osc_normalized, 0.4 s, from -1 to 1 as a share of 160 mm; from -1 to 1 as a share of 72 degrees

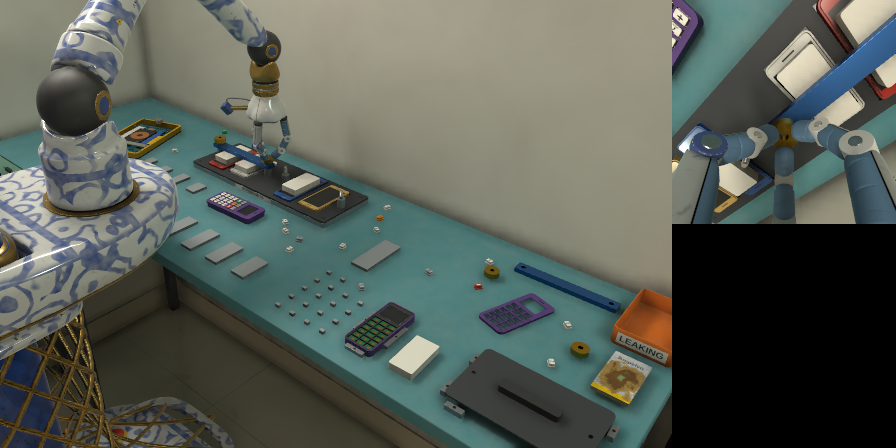R 545 54 871, 0 0 -100, 97 26 0, 15, tips 0 -14 144, 16 7 145, -13 8 145. Base. Camera -449 -952 1516, 67 54 -51, 63 -77 2

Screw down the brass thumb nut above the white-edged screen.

[-0.004, 0.002, -0.001, 0.001, -0.003, -0.501, 0.99, 0.000, 0.000, 0.000, 0.000, 0.000, 0.000, 0.000, 0.000, 0.000, 0.000, 0.000, 0.000]
